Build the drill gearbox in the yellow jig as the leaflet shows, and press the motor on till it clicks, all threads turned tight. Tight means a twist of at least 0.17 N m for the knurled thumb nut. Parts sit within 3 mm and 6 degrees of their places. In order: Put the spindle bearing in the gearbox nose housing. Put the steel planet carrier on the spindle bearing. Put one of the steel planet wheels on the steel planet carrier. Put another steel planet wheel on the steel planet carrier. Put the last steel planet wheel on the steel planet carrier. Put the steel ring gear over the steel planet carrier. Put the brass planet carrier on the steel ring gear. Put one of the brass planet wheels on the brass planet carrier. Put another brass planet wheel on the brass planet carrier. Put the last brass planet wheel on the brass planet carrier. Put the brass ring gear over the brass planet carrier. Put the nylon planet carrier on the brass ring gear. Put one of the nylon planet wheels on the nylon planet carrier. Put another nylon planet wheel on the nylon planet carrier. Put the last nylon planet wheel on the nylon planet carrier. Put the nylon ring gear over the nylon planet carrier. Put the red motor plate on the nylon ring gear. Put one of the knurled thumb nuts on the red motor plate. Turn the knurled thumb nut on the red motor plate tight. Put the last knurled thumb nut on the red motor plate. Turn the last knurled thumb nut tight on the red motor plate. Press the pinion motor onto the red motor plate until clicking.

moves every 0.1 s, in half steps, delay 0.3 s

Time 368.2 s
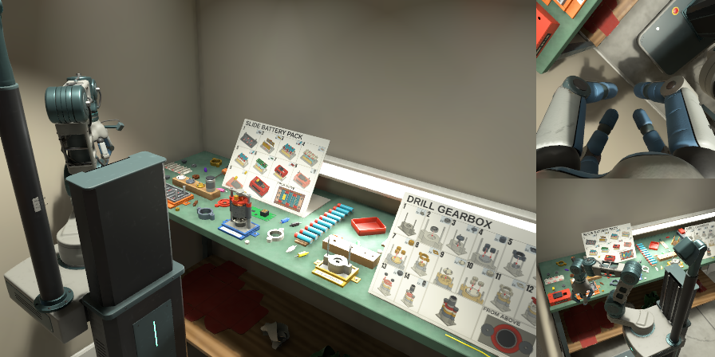C525 R350653599500600500439500421038t500472657i529500658m500529658r471500658e364581530

B500500496
B499500490
B500500483
B500500475
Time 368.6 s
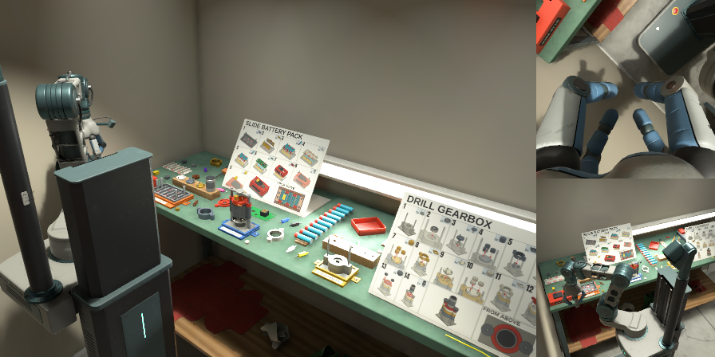C525 R341653606500600500439500421038t500472657i529500658m500529658r471500658e357581536

B500500469
B500500463
B500500458
R501500501 B500500452
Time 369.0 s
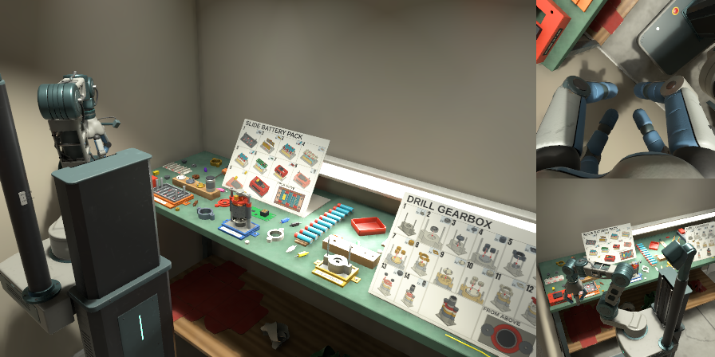C525 R346653608500600500435500424038t500472657i529500658m500529658r471500658e358581537

B500500447
B500500441
B500500437
R501500498 B500500433
